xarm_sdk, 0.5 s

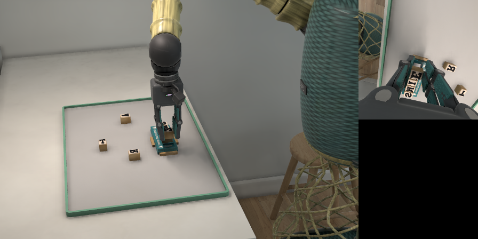R 613 121 78, 0 0 -100, 100 7 0, 29. Camera 728 1558 840, -9 -89 -45, -99 11 -3
arm.set_servo_cartesian([612.6, 120.5, 77.6, -180.0, 0.0, 93.9])
arm.set_gripper_position(219)

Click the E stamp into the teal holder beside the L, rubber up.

arm.set_servo_cartesian([612.2, 120.5, 52.7, -180.0, 0.0, 93.9])
arm.set_gripper_position(152)
